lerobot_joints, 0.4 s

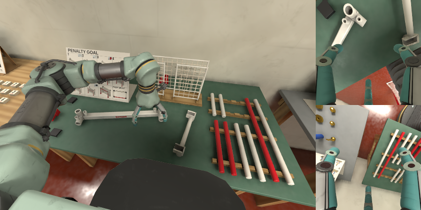R joints 120 51 -120 24 -126 132 23, 486 -643 355, 0 0 -100, 21 98 0, 142, tips 0 -82 147, 71 41 147, -71 41 147. L joints 84 33 -84 110 -132 116 -60, 456 128 155, -1 0 -100, -14 -99 0, 132, tips 0 74 147, 64 -37 147, -64 -37 147. Torso joints 307. Base. Head 12 47. Camera 104 15 612, 67 14 -73, 20 -98 0
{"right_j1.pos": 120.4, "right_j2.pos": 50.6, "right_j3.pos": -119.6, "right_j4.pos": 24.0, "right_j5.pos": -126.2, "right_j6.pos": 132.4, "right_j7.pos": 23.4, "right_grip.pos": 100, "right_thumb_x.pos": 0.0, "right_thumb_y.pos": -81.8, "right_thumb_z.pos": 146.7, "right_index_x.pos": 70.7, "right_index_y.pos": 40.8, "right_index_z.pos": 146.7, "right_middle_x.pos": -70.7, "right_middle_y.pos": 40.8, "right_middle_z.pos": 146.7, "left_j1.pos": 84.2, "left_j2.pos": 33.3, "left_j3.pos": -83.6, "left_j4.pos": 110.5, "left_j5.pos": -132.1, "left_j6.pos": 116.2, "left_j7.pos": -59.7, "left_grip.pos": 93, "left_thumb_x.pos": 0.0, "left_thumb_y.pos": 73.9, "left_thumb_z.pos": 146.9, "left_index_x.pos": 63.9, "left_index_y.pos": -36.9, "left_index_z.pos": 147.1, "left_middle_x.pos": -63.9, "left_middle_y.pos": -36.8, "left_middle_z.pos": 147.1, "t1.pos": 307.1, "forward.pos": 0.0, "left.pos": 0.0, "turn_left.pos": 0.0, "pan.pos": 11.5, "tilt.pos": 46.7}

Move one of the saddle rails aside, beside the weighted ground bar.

{"right_j1.pos": 120.4, "right_j2.pos": 50.6, "right_j3.pos": -119.6, "right_j4.pos": 23.9, "right_j5.pos": -126.3, "right_j6.pos": 132.4, "right_j7.pos": 23.3, "right_grip.pos": 100, "right_thumb_x.pos": 0.0, "right_thumb_y.pos": -81.8, "right_thumb_z.pos": 146.7, "right_index_x.pos": 70.7, "right_index_y.pos": 40.8, "right_index_z.pos": 146.8, "right_middle_x.pos": -70.7, "right_middle_y.pos": 40.8, "right_middle_z.pos": 146.8, "left_j1.pos": 81.0, "left_j2.pos": 16.7, "left_j3.pos": -85.4, "left_j4.pos": 97.9, "left_j5.pos": -135.9, "left_j6.pos": 114.1, "left_j7.pos": -57.7, "left_grip.pos": 72, "left_thumb_x.pos": 0.0, "left_thumb_y.pos": 63.2, "left_thumb_z.pos": 146.9, "left_index_x.pos": 48.8, "left_index_y.pos": -27.9, "left_index_z.pos": 146.9, "left_middle_x.pos": -48.8, "left_middle_y.pos": -27.9, "left_middle_z.pos": 146.9, "t1.pos": 307.0, "forward.pos": 0.0, "left.pos": -0.1, "turn_left.pos": 0.0, "pan.pos": 11.5, "tilt.pos": 46.7}
